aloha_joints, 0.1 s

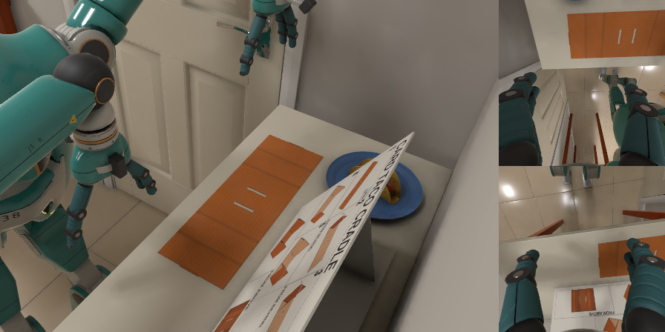R joints 125 39 -67 107 109 -96 8, 374 28 128, 0 0 -100, 0 100 0, 126, tips 0 -75 146, 12 74 147, -12 74 147. L joints 37 130 -1 97 -50 98 -75, 380 437 234, 0 0 -100, 0 -100 0, 126, tips 0 75 145, 12 -74 147, -12 -74 147. Torso joints 416. Base. Camera 817 -260 686, -41 61 -68, 81 59 5
[0.647, 2.267, -0.016, 1.687, -0.875, 1.716, -1.305, 1.00, 0.000, 0.075, 0.145, 0.012, -0.074, 0.147, -0.012, -0.074, 0.147, 2.179, 0.681, -1.178, 1.864, 1.904, -1.674, 0.134, 1.00, 0.000, -0.075, 0.146, 0.012, 0.074, 0.147, -0.012, 0.074, 0.147, 0.416, 0.000, 0.000, 0.000]

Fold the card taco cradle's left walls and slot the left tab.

[0.675, 2.266, -0.030, 1.700, -0.876, 1.721, -1.297, 1.00, 0.000, 0.075, 0.145, 0.012, -0.074, 0.147, -0.012, -0.074, 0.147, 2.181, 0.686, -1.174, 1.878, 1.906, -1.673, 0.144, 1.00, 0.000, -0.075, 0.146, 0.012, 0.074, 0.147, -0.012, 0.074, 0.147, 0.416, 0.020, 0.006, 0.000]
